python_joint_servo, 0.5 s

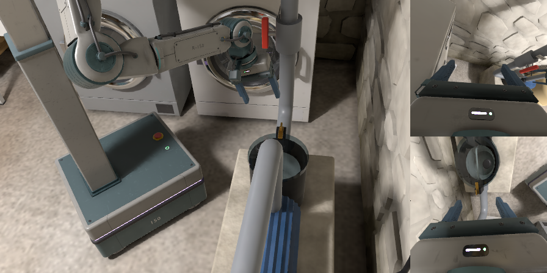R joints -21 35 100 20 -67 -34, 361 -495 755, 21 -20 -96, -67 68 -29, 80. L joints 21 -9 73 43 -66 140, 680 -1 892, 41 -74 -53, -65 -65 39, 110. Torso joints 869. Camera -128 -1151 1453, 29 64 -72, 84 -52 -13
right.servo_j([-0.369, 0.619, 1.752, 0.340, -1.164, -0.600])
right.gripper.move(0.080)
left.servo_j([0.362, -0.162, 1.278, 0.758, -1.148, 2.437])
left.gripper.move(0.110)
torso.move(0.869)

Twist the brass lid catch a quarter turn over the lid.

right.servo_j([-0.417, 0.633, 1.808, 0.306, -1.151, -0.550])
left.servo_j([0.361, -0.163, 1.280, 0.757, -1.148, 2.438])
